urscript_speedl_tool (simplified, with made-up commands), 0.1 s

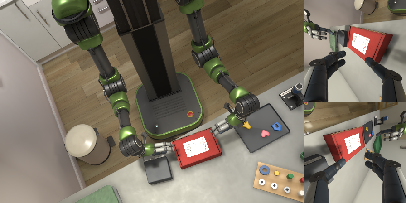R -174 1387 322, 78 61 13, 61 -79 10, 46, tips 0 -32 146, 12 31 147, -12 31 147. L 67 1386 397, -71 62 -33, 56 78 26, 46, tips 0 32 146, 12 -31 147, -12 -31 146. Base. Camera 2394, -16 91 38, 98 17 0

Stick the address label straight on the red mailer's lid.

halt
